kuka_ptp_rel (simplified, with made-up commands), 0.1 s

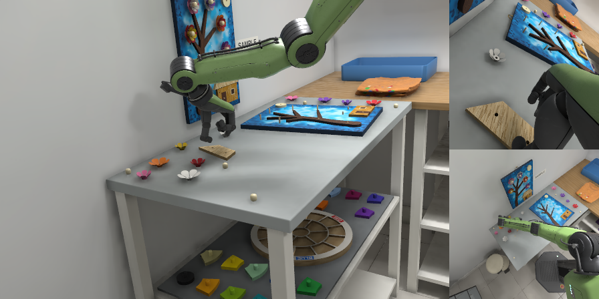R joints 25 29 57 -113 133, 406 -483 38, 0 0 -100, -89 -46 0, 34, tips 15 13 109, 15 81 111, 7 44 74, -10 40 66. Torso joints 790. Base. Camera 706 580 379, -27 -91 -32, -95 31 -10

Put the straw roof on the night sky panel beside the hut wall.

PTP_REL {A1 0.55, A2 -0.19, A3 -1.09, A4 0.09, A5 0.86}
GRIP(34.0)
